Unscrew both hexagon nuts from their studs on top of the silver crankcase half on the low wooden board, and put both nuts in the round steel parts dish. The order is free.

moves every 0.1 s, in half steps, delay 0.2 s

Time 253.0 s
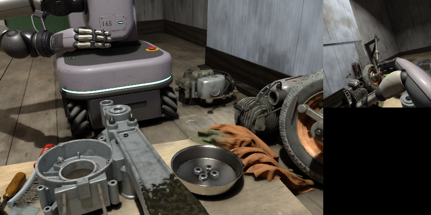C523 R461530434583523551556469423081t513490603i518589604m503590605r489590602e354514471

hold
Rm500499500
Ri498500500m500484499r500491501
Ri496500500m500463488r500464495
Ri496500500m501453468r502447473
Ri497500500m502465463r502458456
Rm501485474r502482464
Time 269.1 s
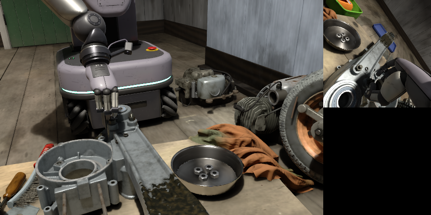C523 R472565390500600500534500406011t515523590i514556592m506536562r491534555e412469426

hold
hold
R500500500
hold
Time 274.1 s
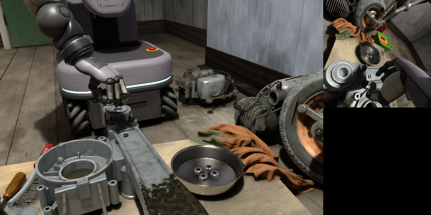C523 R473558390500600500591500459011t514523591i514556593m506536562r491534555e413459429

Rt500474506i500523503
Rt498484500i500513498
Rt498492498
hold
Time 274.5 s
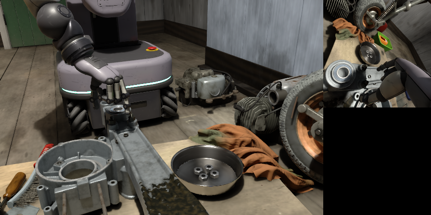C523 R473558390500600500591500459054t514494605i512586605m506536562r491534555e413459429

hold
Rt500499500
R500498500500510500500t500510501i500490502
R500498500500546500500t500517502i500482502
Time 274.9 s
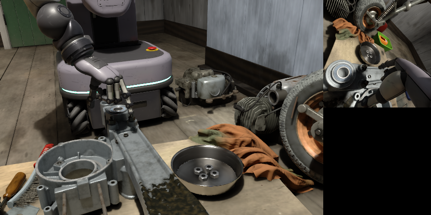C523 R473558390500600500591500459061t512489603i512589603m506536562r491534555e413459429

R501498501500588500500t500515501i500483501e493498501
R500498503500622500500t500512500i500488500
R497498503500636500500t500510500i500488500
R496500501501642501500t500511500i500488500
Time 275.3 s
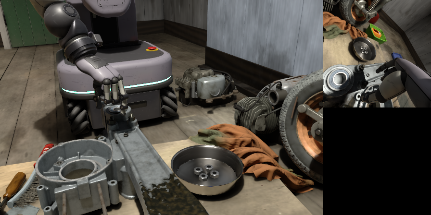C523 R473558390501600500570499429034t512506605i512570605m506536562r491534555e412459429

R497500503499642501500t500510500i500488500
R499498501499642501500t500509500i500495500
R497498503499642501500t500501500
R497498503499642501500t501509498i502488497m500500499r500500499
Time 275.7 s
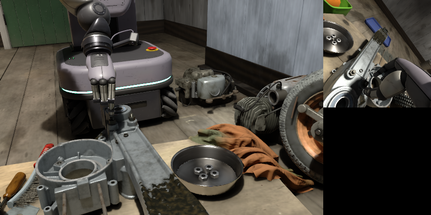C523 R473558390501600500500500400016t512518605i512557605m506536562r491534555e421461428

R499500504501634501500t500504500i500498500m500501500r500500501
R500504506501610501500t501511498i502491498m500500499r500500499
R501510504501582501500t502521493i503482493m500500498r500500498
R501516504500554500500t499499501i499504501m500500501r500500501
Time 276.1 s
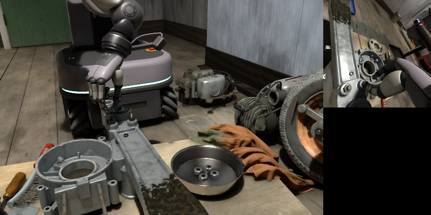C523 R472558390501600500433500426006t513525604i513551605m506537562r491534555e433466428

R500522503500536500500t499492502r500500501
R500522500500522500500
R500522500500514500500
R500516500500508500500i500501500
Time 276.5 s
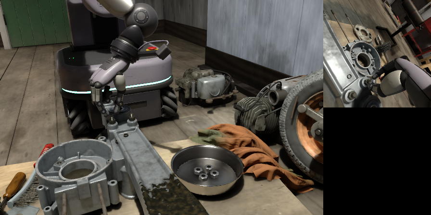C523 R472562390500600500416500446007t513525604i513554605m506537563r491534555e438472428

R500512500499506501500
hold
hold
hold
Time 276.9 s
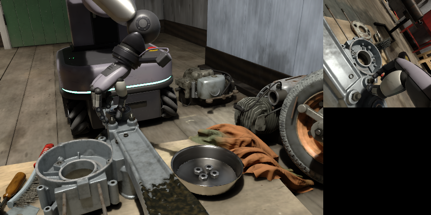C523 R472564390500600500413500450009t513524604i513554605m506537563r491534555e439474428

R500500500500502500500t500501500i500499500
R500500500500506500500t500505500i500495500
R501500501500510500500
R501498501500506500500t500505500
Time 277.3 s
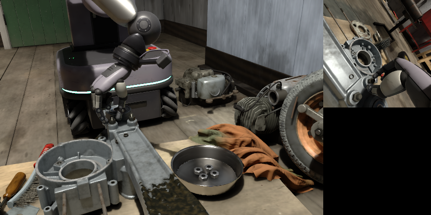C523 R472564390500600500413500451007t513525604i513553605m506537563r491534555e439475428

R500498503500494500500t500502499i500497499m500500499
R499498501500456500500t501506498i501493497m500500497r500500498
R497498500500414500500
R499498501500382500500t500506498i501493498m500500497r500500497e442450495
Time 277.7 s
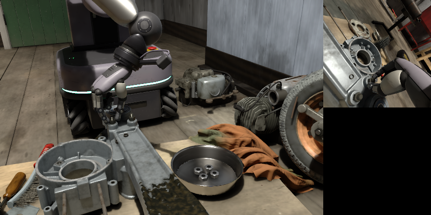C523 R472564390500600500414500449003t513528604i513550605m506537562r491534555e439474428

R499498501500368500500m500500497
R499498501500364500500t500507498r500500498
R499498501500362500500m500500497r500500498
R499498501500362500500
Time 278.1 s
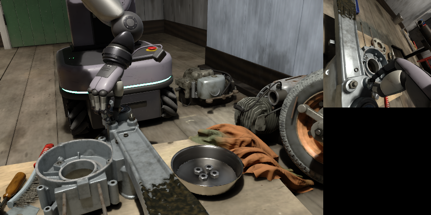C523 R472564390500600500465500406003t513527604i513549605m506537558r491534552e430467427

R499498501500362500500m500500497r500501498
R500498500500362500500
R499498499500362500500
R499498499499362501500
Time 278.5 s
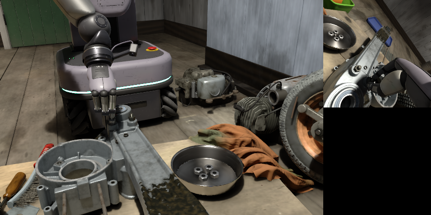C523 R472564390500600500539500408003t513528604i513550605m506537555r491535549e418462428

R499500499499362501500r500501499
R499500499499362501500e489534491
R500500497500362500500
R501498499500362500500
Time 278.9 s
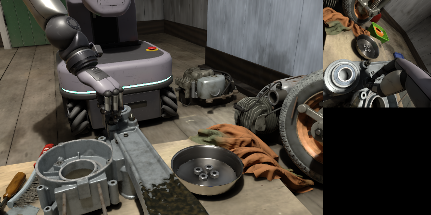C523 R473564390500600499592500460003t514528604i513550605m506537555r491536548e412465427

R501498499500366500500
R501498501500394500500
R501500501500436500500t499505499i501495499
R501498501500508500500t499501500i500498500
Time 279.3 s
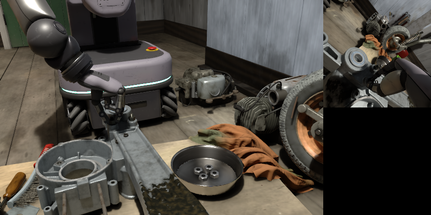C523 R473564390500600499595500532003t514529604i513551605m506537555r491536548e417473425

R500500503500574500500t500499500i500500499
R499498501500622500500t500497500i500502500
R499498501501644499500t500497500
R499496501501650499500
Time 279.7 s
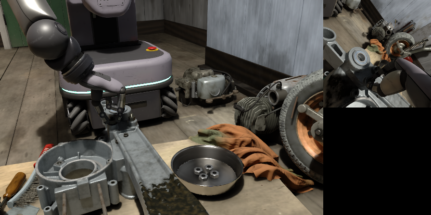C523 R473565390500600499599500512005t514527604i513552605m506537555r491536548e414471426

R500498503501652499500
R497498503500652500500e525472506
R496498501499652501500i500501500m500500502r500499502
R496498501500652503500r500499504e561498499
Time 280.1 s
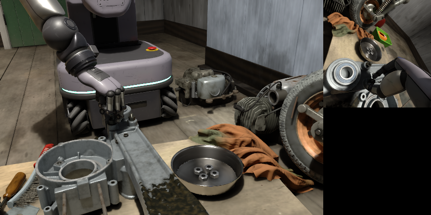C523 R473564390501600501576499435008t514525604i513553606m506537555r491536548e413463428

R496500501500650503500
R499500501500650503500m500500502
R500498503499650501500t499500500m499501503r500499502
R500498503499652501500m499501503r500499503
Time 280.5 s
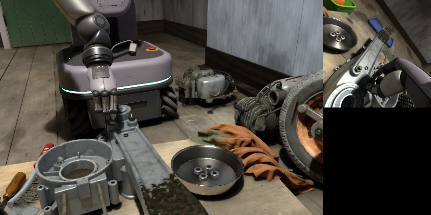C523 R473564390501600500502500400008t514525604i513554606m506537557r491535552e424464427

R501498504499652501500i499501500m500501503
R500500503501652501500m500500502
R501500504501644501500
R501500504503604500500
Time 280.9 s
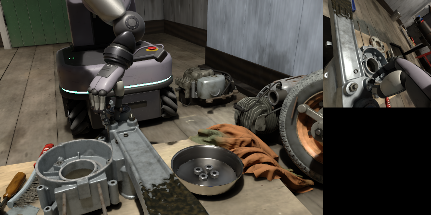C523 R473564390501600499427500431009t513524604i512555606m505538560r492534555e437471427

R501498504501558501500m500500501
R500498503500522500500
hold
Rm500499501
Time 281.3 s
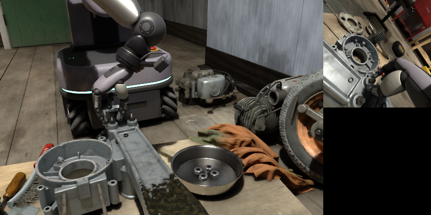C523 R473564390500600500404500470009t513524604i512555606m505537561r492534555e442478428

hold
R499498499500504500500t500504500i501494500
R499498499500514500500
R500498500500516500500t500504500
R500500503500510500500i500496498
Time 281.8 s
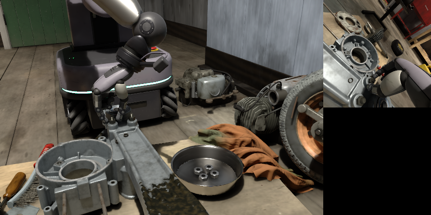C523 R473564390500600500404500473005t513527604i513551606m505536562r492534555e442478428

R500500503500478500500t501506498i501492497m500500498r500500498
R500500503500430500500t501506498m500500497
R499498501500388500500t500507498i501492498r500500497
R499498501499362501500m500500497
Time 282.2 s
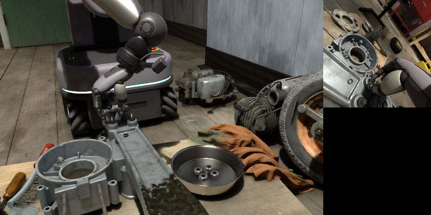C523 R472565390500600500406500467003t513528604i513550605m505537561r492534554e441477428

R499498501500352500500r500500498
R499498501500350500500m500500497r500500498
R499498501501350501500e417456498
R499498501500350500500
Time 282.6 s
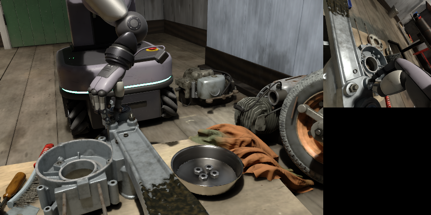C523 R472565390500600499456500410003t513527605i513549605m505537558r492534551e432467427

R499498501500350500500m500500498r500501498
R499498501500350500500
R499500499499350501500
R499498499499350501500
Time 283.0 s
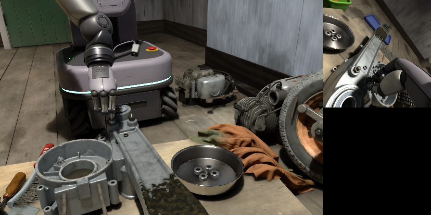C523 R472564390500600500536500407003t513528604i513550606m505537555r491535549e419462428

R497500497499350501500
R499500499500350500500e486544489
R499500496500350500500
R500498497500350500500
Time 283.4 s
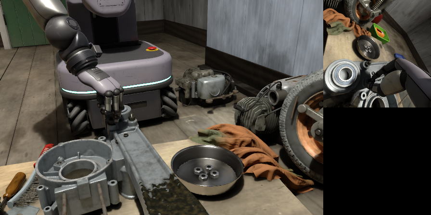C523 R473564390500600500593500464003t513527604i513549606m505537555r492535548e412465427

R500498497500370500500
R500498500500404500500
R500500500500468500500t500503499i501496499
R499500501500542500500t500499500i500499500
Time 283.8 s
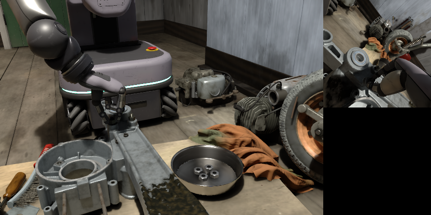C523 R473564390500600500593500536003t514528604i513550606m505537555r492535548e417475425

R499500501500602500500t500497500i500501500
R499498501500636500500t500496500i500502499
R499496501500650500500t500496500i500502499
R499496501500652500500t500498500
